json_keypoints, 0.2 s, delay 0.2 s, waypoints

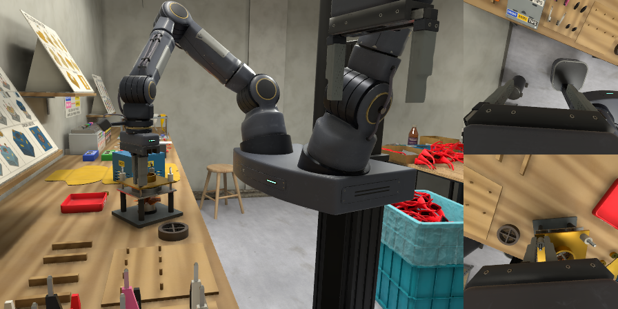R 458 -114 119, 0 0 -100, 31 -95 0, 14. L 299 439 343, 0 0 -100, 0 -100 0, 110. Base. Camera 654 744 337, -46 -87 -17, -88 47 2
{"right": {"points": [457.3, -114.1, 239.0, 452.4, -98.0, 119.0, 462.8, -130.1, 119.1]}, "left": {"points": [299.4, 439.1, 462.9, 299.2, 374.1, 342.9, 299.2, 504.1, 342.9]}, "base": [0.0, 0.0, 0.000]}

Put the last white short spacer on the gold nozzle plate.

{"right": {"points": [457.5, -114.2, 237.7, 450.6, -92.1, 117.7, 464.5, -135.7, 117.6]}, "left": {"points": [299.2, 438.6, 463.1, 299.2, 373.7, 343.1, 299.1, 503.7, 343.1]}, "base": [0.0, -0.5, 0.001]}
